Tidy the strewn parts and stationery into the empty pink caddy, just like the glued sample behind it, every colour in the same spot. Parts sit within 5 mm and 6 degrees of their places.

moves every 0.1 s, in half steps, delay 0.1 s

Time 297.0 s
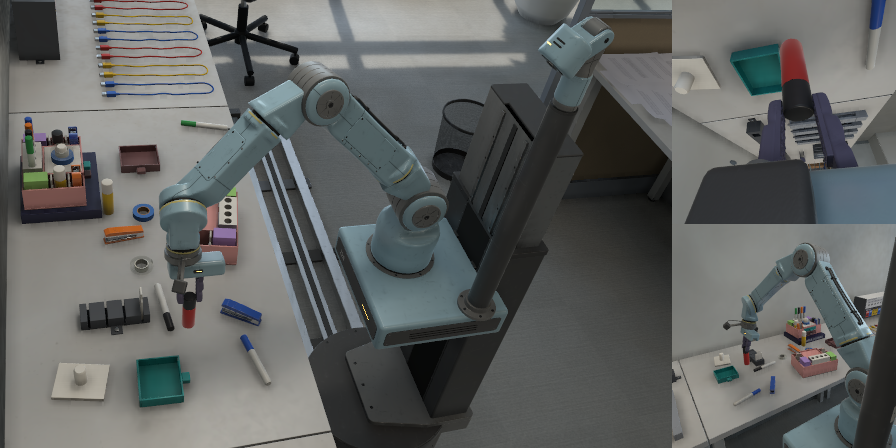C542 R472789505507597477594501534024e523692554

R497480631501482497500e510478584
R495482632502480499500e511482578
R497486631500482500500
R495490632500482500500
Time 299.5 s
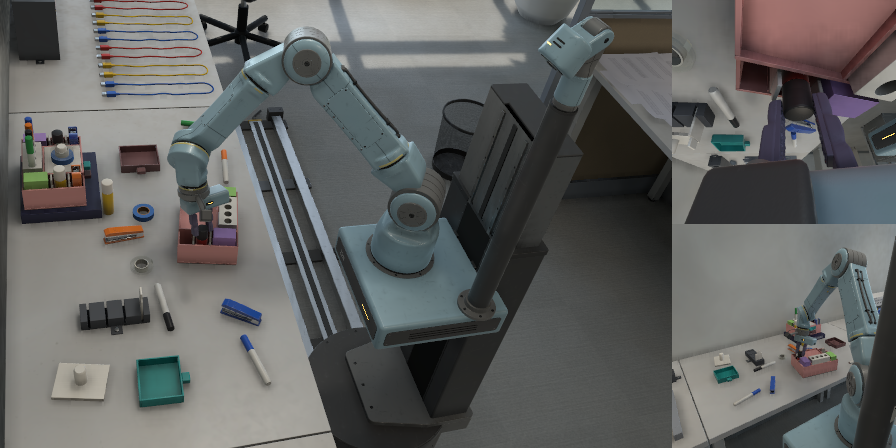C542 R471808563515597479580500560024e516698588

hold
R500502500500498500510
R500502500500498500507
hold
hold
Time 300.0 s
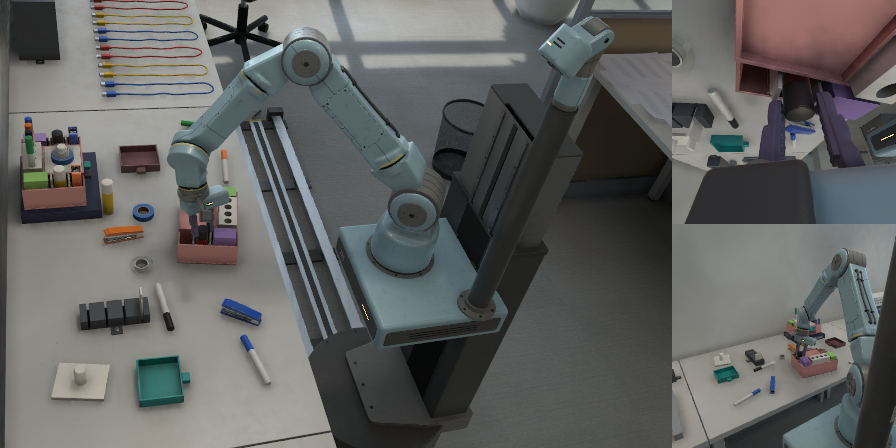C542 R471808563515597479580500560031e516698588

hold
hold
R499480498500500500513
R496460493501498502500
R485456469500488512500
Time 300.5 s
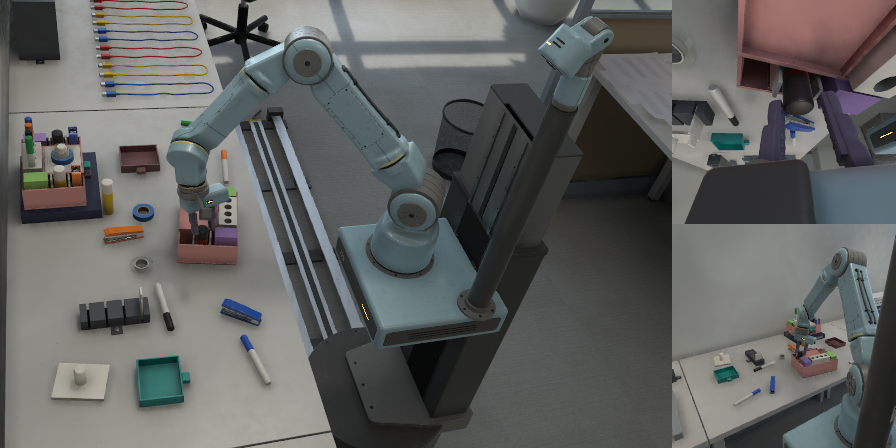C542 R470803562515597480579500561039e518696587

R475466440500478519500
R465480413503474524500
R459490393504472526500
R458496383504470526500
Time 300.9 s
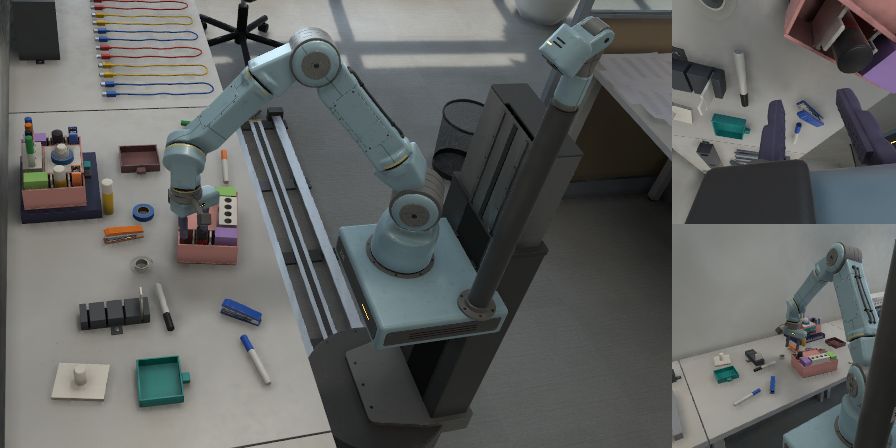C542 R464799548504598483568510573044e519694581

R459500384506470525500e483516431
R459504384509472525500e482522426
R459508384509472525500e484526418
R458510387509472525500
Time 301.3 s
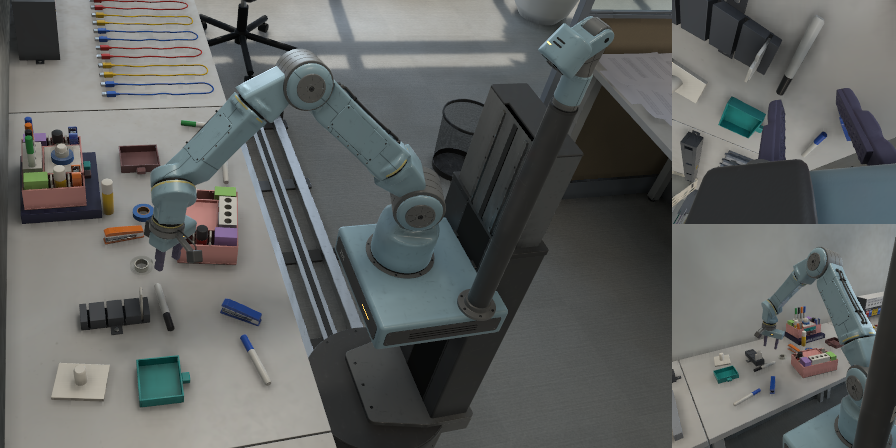C542 R454799520488598487545517588044e515699560

R457510385510472524500
R458512387512472523500
R458516387512472523500
R455518387514472522500
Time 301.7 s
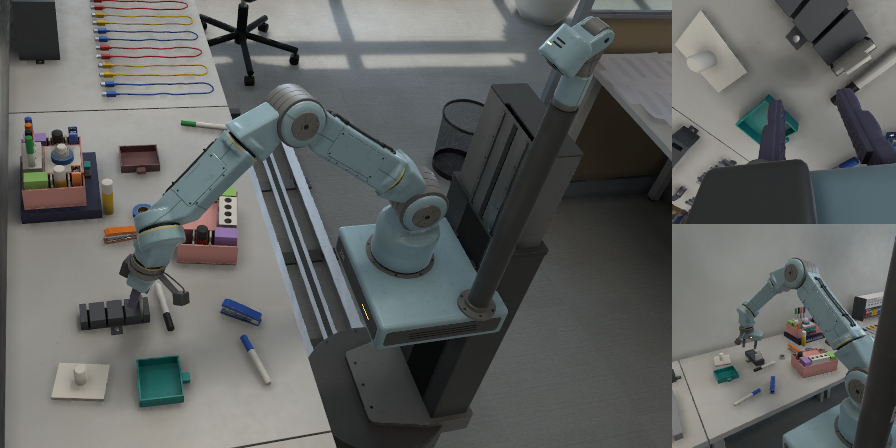C542 R444802495473596491521515597044e513708540

R456520391515474524500
R454526392517472523500
R455530398517474523500
R464532428514478519500
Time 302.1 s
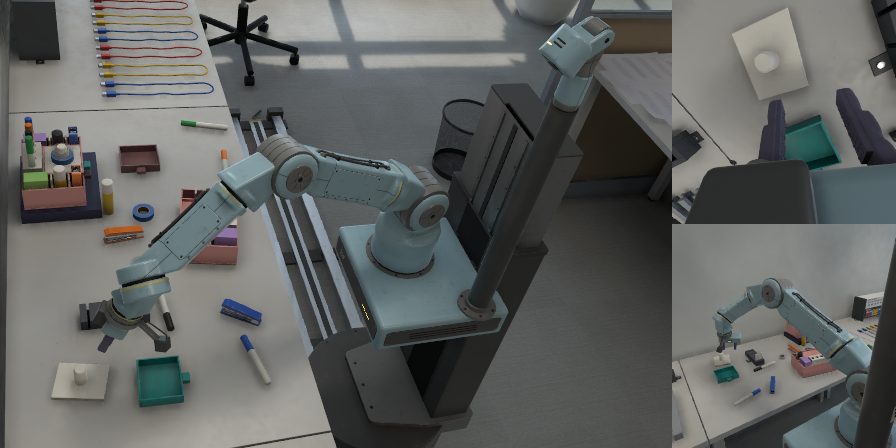C542 R434807471459591495499505600044e512725521

R477526463511484514500
R485516488
R495508496502498503500
hold
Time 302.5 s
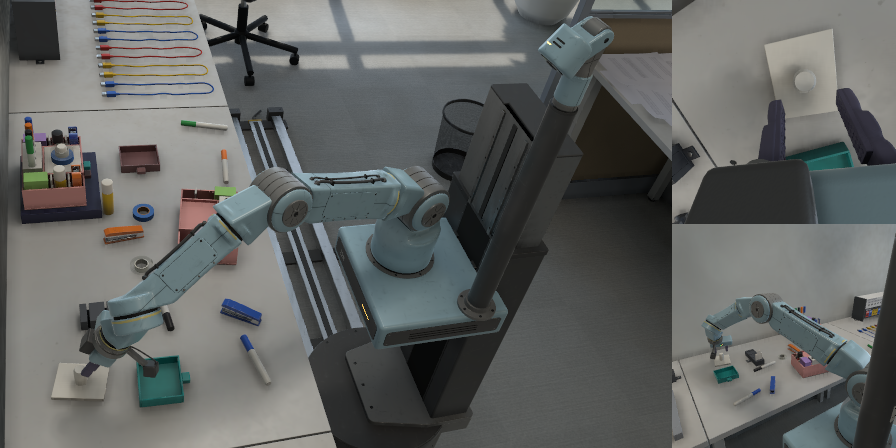C542 R431811466454589497491499600044e512732516

hold
R488522507
R480544510
R478552509
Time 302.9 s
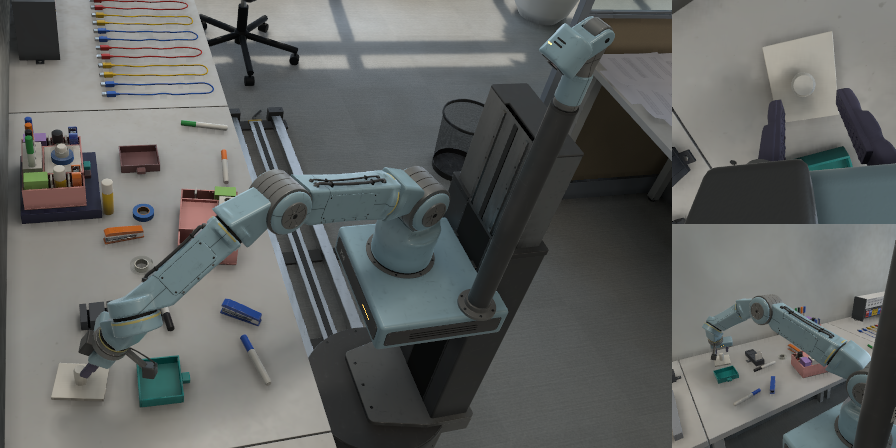C542 R429816467453588497491499600044e510736516

R480544505
R486530504500502500500
R492516503
R498504501
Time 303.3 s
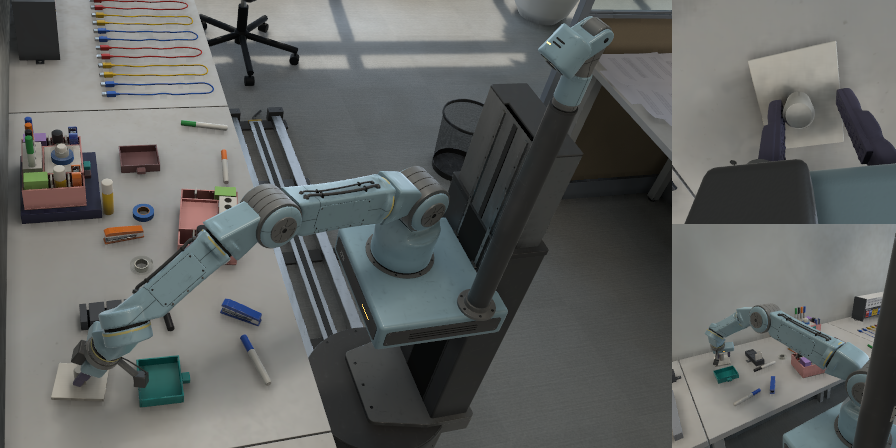C542 R426823468453588497492499600044e508743516

hold
hold
hold
R500500500500500500460
R500500500500500500460
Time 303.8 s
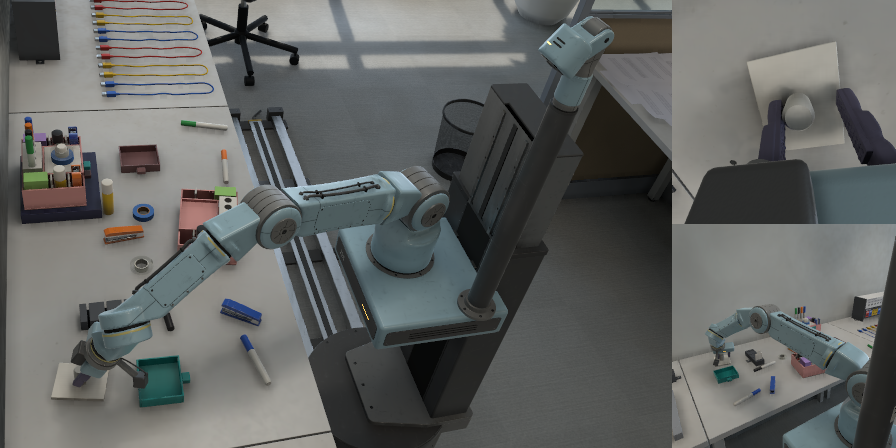C542 R426823468453588497492499600044e508743516

R500500500500500500460
R500500500500500500463
hold
hold
